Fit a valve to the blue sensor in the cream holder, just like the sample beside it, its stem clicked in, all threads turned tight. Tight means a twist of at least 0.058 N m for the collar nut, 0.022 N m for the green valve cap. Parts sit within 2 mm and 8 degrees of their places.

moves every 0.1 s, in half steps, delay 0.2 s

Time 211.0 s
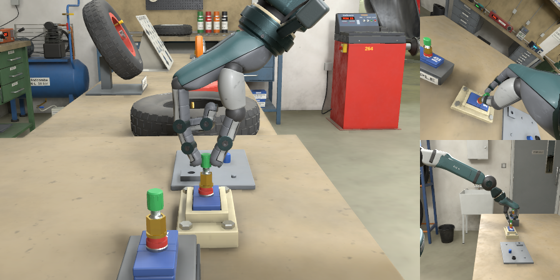C516 R498541377490596474405499531000t514535624i516557625m506544568e613459388

R506508506466534518500
Rm500500497
hold
R502502500500500500500
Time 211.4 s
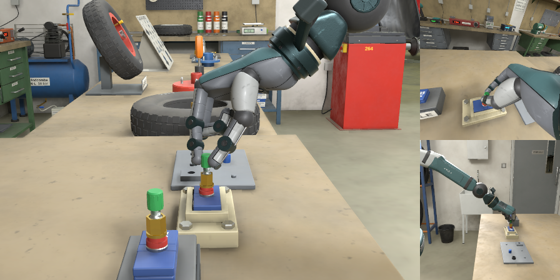C516 R498541377470584456417500556000t516535624i516557626m506544565e618458388

Rm500501499
hold
Rt500508498i501492498
R500502500504496498500t500503499i500497499
R498500500508492496500t500499500i500501500m500499500
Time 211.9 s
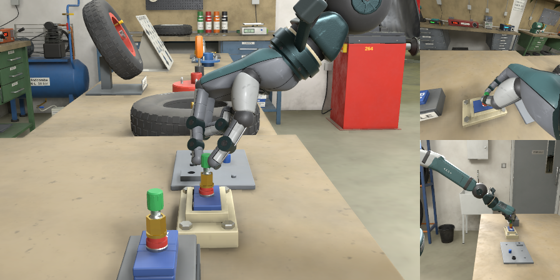C516 R498541377469584455418500557001t516535624i516557626m506545563e618458388

R498500498512488492500t500497500i500503500
R496498496520480490500t500496500i499505500
R494496492542456484500
R492492490560430480500t500499500i499504500m500500502
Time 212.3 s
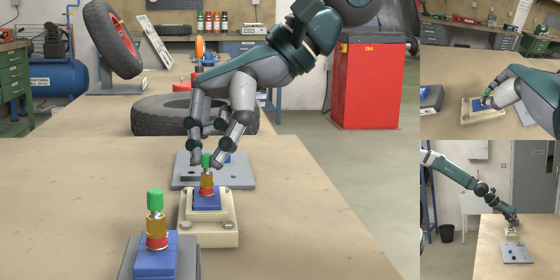C516 R498541377478589461413500549004t516532624i516560626m506544563e616458388

R494494488570414484500m500500504
R498494486570408494500m500498505
R502496486568406508500t499500500m500500507
R506498486568408520500
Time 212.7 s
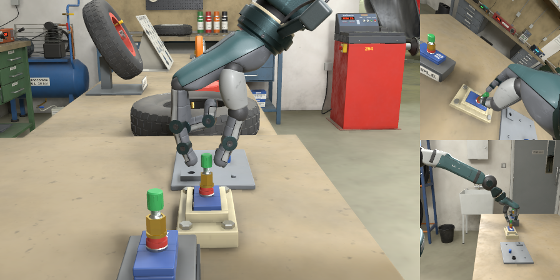C516 R498540377499600501400499493007t516531624i515564626m507543567e611460387

R508502490564418530500m500501504
R510502492554434532500
R508504494534460522500m500500502
Rm500500502
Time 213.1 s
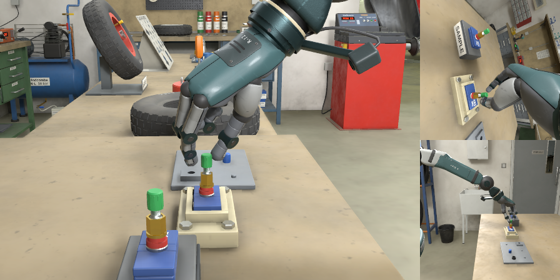C516 R498540376470588537421499438008t515531624i515564626m507543572e616459386

hold
hold
hold
hold
hold
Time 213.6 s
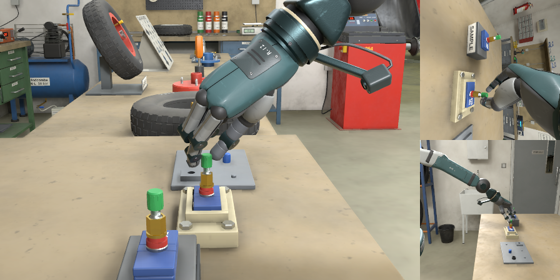C516 R498540376464585540426500433008t515531624i515564626m507543574e617458386

R502500500502498502500t500505500i501493500
R502500500504496504500
R500500500502498502500i501493499
R498500500496504496500i501494499
R496500502486514488500t501504499i501494498
R496500504476528482500t501508497i501491497m500500498
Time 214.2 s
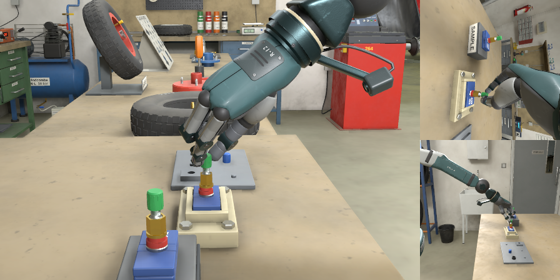C516 R498540376463584540426500432002t515534625i516558626m507543574e617458386

R492502506456552474500t501512496i501489496m500500497
R490502510440576470500m500500497
R492502512432590476500m500500497
R498502514430596488500t503510497m500500497
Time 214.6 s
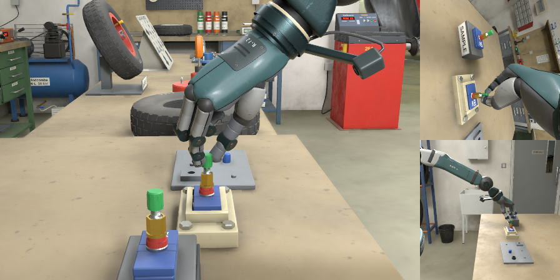C516 R498541376486596526410498456000t514535624i516557626m507543572e612460386

R502506514428596500500i502490497m500500497
R506508514430590510500
R508508512434578520500m500500497
R510510508444560524500
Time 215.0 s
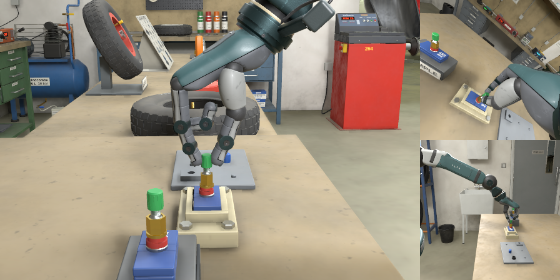C516 R498541376494598479403499523000t514535624i516557626m507543568e613459388

R506508504468534518500
R502506502488512508500i501489496m500500497
hold
hold
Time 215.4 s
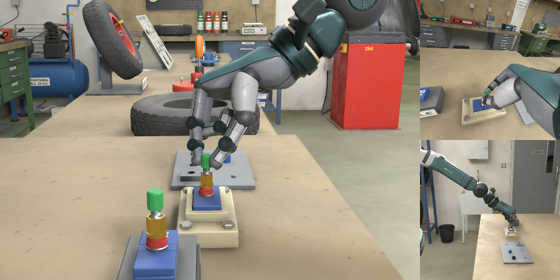C516 R498541377470584456417500556000t515535624i517557626m507544566e618458388

R500502500504496498500t501507498i501492497m500501499
R500500498508492496500t500503499i500498499m500500501
R498500498514488492500t500499500i500501500
R496498496520480490500t500497500i500503500
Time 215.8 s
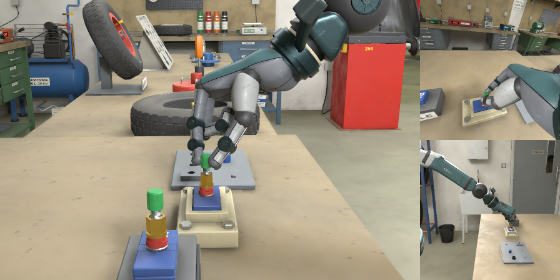C516 R498541377471585456417500556001t515535624i516557626m507544563e618458388

R494496492542456484500t500496500i500504500
R492494488560428480500
R494494488570414484500t500499500i499504500m500500501
R498494488570408494500m500501504
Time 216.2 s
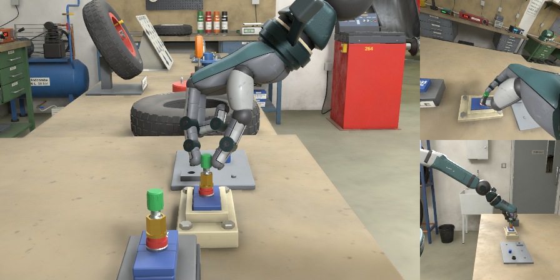C516 R498541377488595472406498534005t515532624i516560626m507544565e613459388

R502494486568406508500m500500504
R506498486568408520500
R510502490564418530500t500499500m499500502
R510502492554434532500i500499500m499500502
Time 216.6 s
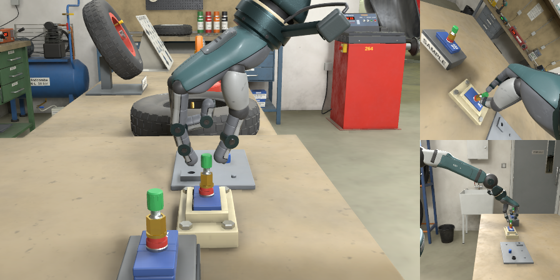C516 R498540376493598518405499468008t515531624i515564626m507544568e612460386

R506502494534460522500
Rm500500502
Rm500500502
Rm500500502
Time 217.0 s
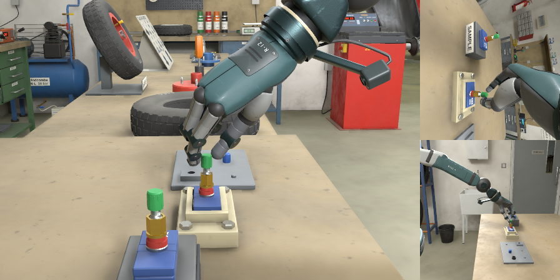C516 R498540376464584540426500433008t515530624i515563626m506544570e617458386

R502500500500500500500t500504501i501494500m500500503
R502502500502498502500
R502502500504496504500t500505500i501493500m500500502
R500500500502498502500t500506500i501493500
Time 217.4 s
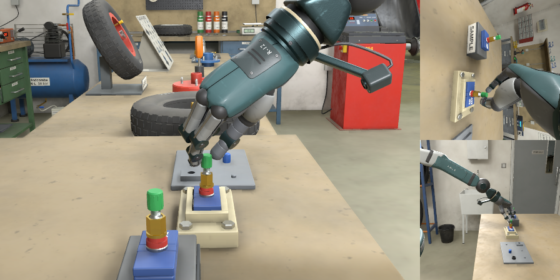C516 R499540376463584540426500433004t515532625i516559626m506543573e617458386

R498500500496506496500t500503499i500497499
R496502502486516488500t500506498i501494497m500500499
R494502504476528482500t501510496i502490495m500500497
R492500506456552474500t501512496i502489496
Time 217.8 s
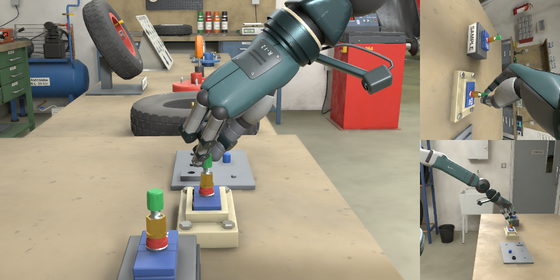C516 R498540376467586538424500436001t515534625i516557626m506543574e616458386

R492500508440576470500m500500497
R492502512432590476500t502511497m500500497
R496502514430596486500t503511497m500500497
R502504514430594500500
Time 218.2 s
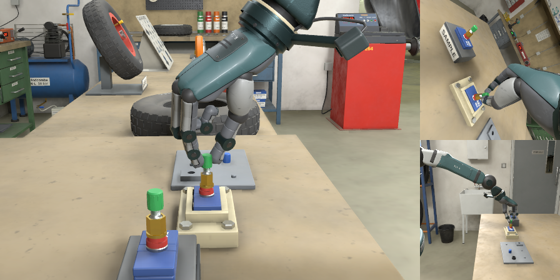C516 R498541376497599510402499480000t514535624i516557626m506544570e611460386

R506508512430590512500m500500497
R510508510434578522500
R508510510444560524500
R506508506468534516500m500500497
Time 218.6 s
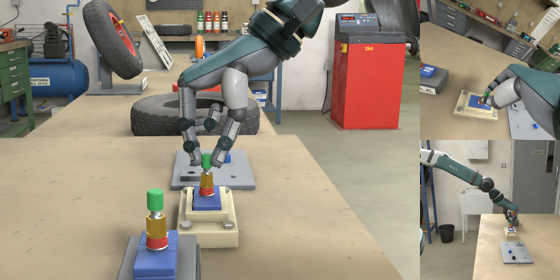C516 R498541377482592465410499543000t514535624i516557626m506544567e615459388

R502504502488512506500
R500504500498502502500
Rm500501498
hold
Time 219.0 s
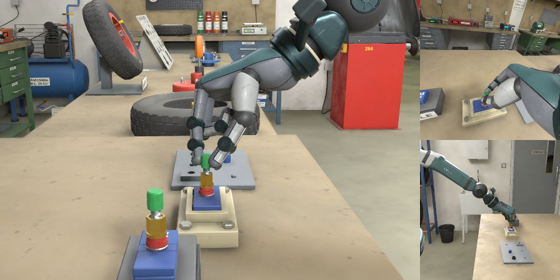C516 R498541377470584455418501557000t515535624i516557626m506544564e618458388

R500502498502498500500t502508498i501492497
R500502498504496498500t500503499i500497499m500499501
R500500498508492496500t500499500i500501500m500499501
R498500498512488494500t500497500i500503500
R496498496520480490500t500495500i500505500
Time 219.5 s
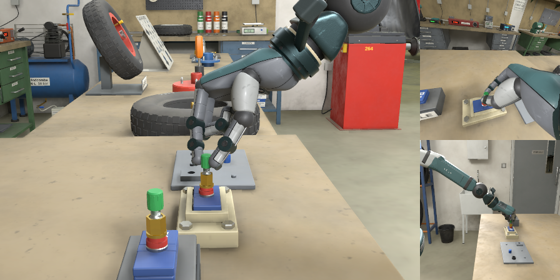C516 R498541377471585456417500556001t515535624i516558626m506544564e618458388

R492494492540456484500
R492492490560430480500t500498500i499504500m500500502
R494494488570414484500i499502500m500500504
R498496488570408494500
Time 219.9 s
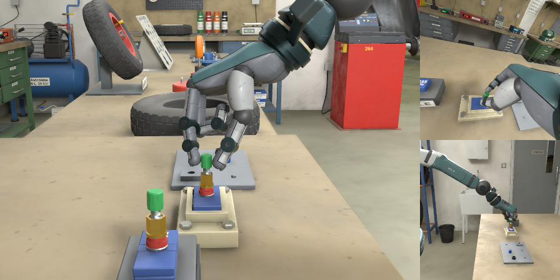C516 R498541377488595472406499534008t515530624i516562626m506544564e613459388

R502496486570406508500m500498505
R506498486568408520500i500499500m500498504
R510500488564418530500m500499504
R510502492554434532500
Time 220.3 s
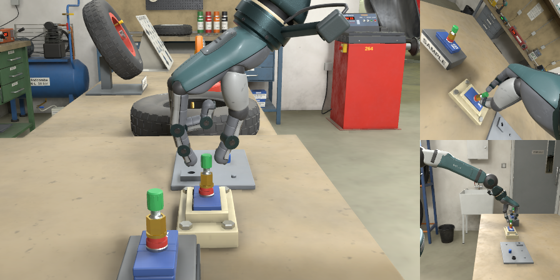C516 R498540376493598518405499468008t515530624i515564626m507543569e612460386

R508504496534462522500
R502502498m500501502
R500500498502498502500
hold
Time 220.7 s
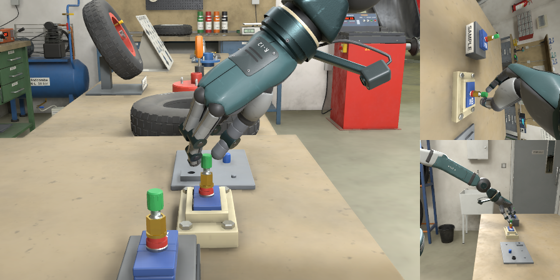C516 R499540376464585540425500433007t515530624i515563626m507542572e617458386

Rm500501501
Rt500505500i500494500
R500500500502498502500
R500502500504496504500t500505500i501493500
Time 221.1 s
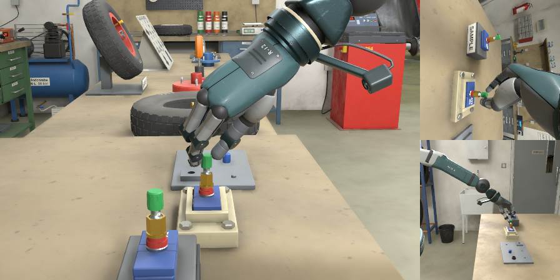C516 R499540376464584540426500433008t515530624i515563626m507543574e617458386

R500502500502498500500t500505500i501493500
R500502500496504494500t500503499i501495498
R496502502486514488500t501507497i502492496m500500498
R494502504476528482500t502511496i502488495m500500497
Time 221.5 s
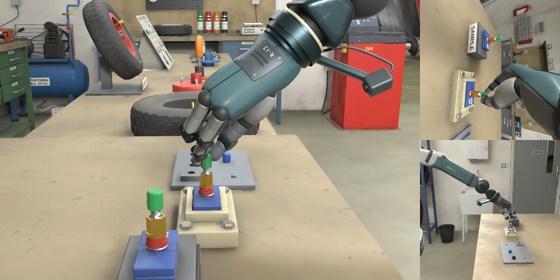C516 R498540376463584540426500432001t515534625i516558627m507544574e617458386

R492502506456552474500i502490496m500500497
R492500510440576470500m500500497
R492502512432590476500m500500497
R496502514430596486500m500500497
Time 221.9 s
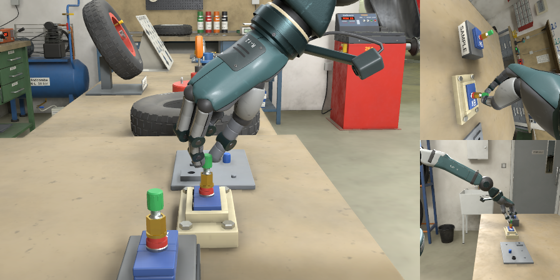C516 R498541376486596526410498456000t514535624i516557625m507544571e612460386

R502504514428596500500
R506508512428592512500t503510497m500500497
R510508510434578520500
R508510510444560524500
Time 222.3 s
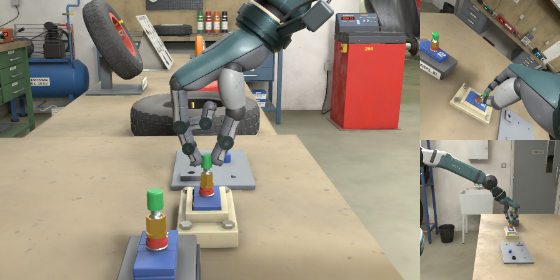C516 R498541377494598480403499523000t514535624i517557625m507544568e614459388

R506508506468534518500m500500497
R502504502488512508500
hold
R500502500500500500500m500501498
